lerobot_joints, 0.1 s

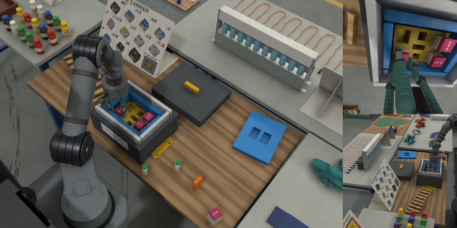R joints -60 30 49 102 -8 33 -30, 471 328 112, 0 0 -100, 78 -63 0, 42. Torso joints 815. Base. Camera -87 -429 1345, 45 38 -81, 66 -75 2
{"j1.pos": -60.2, "j2.pos": 30.4, "j3.pos": 49.0, "j4.pos": 102.1, "j5.pos": -8.2, "j6.pos": 33.4, "j7.pos": -30.3, "grip.pos": 33, "t1.pos": 814.8, "forward.pos": 0.0, "left.pos": 0.0, "turn_left.pos": 0.0}

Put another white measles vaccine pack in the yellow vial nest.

{"j1.pos": -60.0, "j2.pos": 30.1, "j3.pos": 48.3, "j4.pos": 102.0, "j5.pos": -8.5, "j6.pos": 34.4, "j7.pos": -30.5, "grip.pos": 45, "t1.pos": 814.7, "forward.pos": 0.0, "left.pos": -0.1, "turn_left.pos": 0.0}
